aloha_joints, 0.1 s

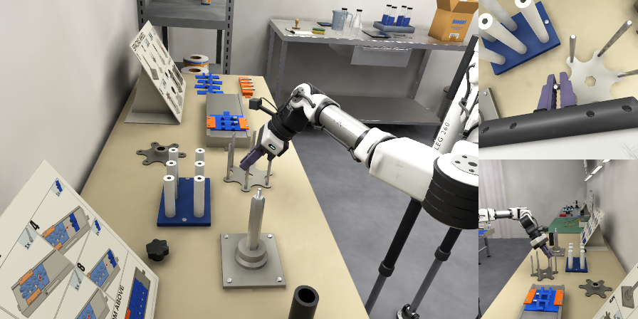R joints -36 87 93 125 125 73 -64, 701 -238 82, 49 -28 -83, -49 -87 0, 8. Torso joints 672. Camera 1017 438 546, -34 -78 -52, -93 36 7
[-0.632, 1.514, 1.616, 2.186, 2.176, 1.277, -1.121, 0.07, 0.672]

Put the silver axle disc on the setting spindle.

[-0.635, 1.545, 1.564, 2.194, 2.120, 1.299, -1.110, 0.00, 0.672]
